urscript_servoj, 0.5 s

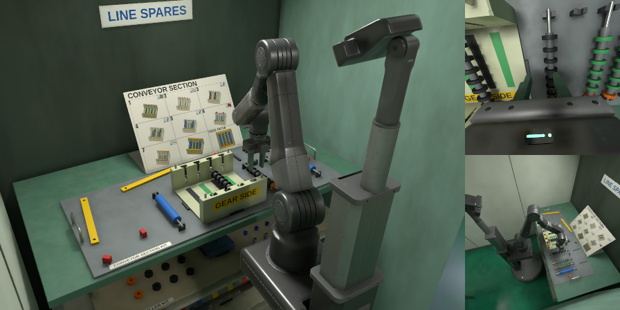R joints 8 34 98 0 48 -13, 483 -125 83, 0 0 -100, 8 -100 0, 42. Torso joints 479. Base. Camera -639 606 873, 76 -42 -49, -48 -88 1
servoj([0.1398, 0.5925, 1.7028, 0.0035, 0.8452, -0.2249])
rq_move(158)
set_torso([0.479])
set_base([0.000, 0.000, 0.0000])

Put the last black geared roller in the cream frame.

servoj([0.1840, 0.6296, 1.6885, -0.0044, 0.8209, -0.2641])
set_base([0.000, 0.000, -0.0001])
